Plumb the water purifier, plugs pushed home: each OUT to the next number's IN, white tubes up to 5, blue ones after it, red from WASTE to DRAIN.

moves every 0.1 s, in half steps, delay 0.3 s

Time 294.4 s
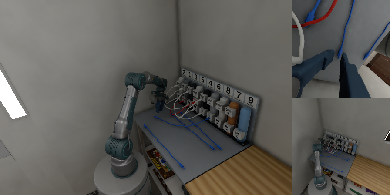C528 R501693552477595480430470435021e472591492

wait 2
R494508492
R488522483499498499500
R481536477
R478542477501498499500
R484542482501498499500
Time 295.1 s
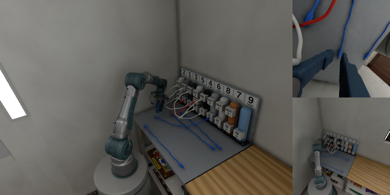C528 R501695551478595480430470435021e472591491

R491536489
R497528494
R500518497
R500508497
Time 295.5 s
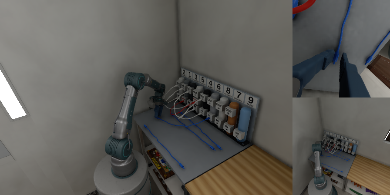C528 R497704547479596479431470434021e471591492

hold
R499500496500500500495
hold
hold
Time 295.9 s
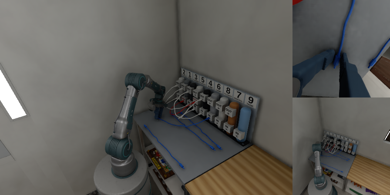C528 R497707547479596479431471434021e472592493

hold
hold
R499500499
R499502499500500500494
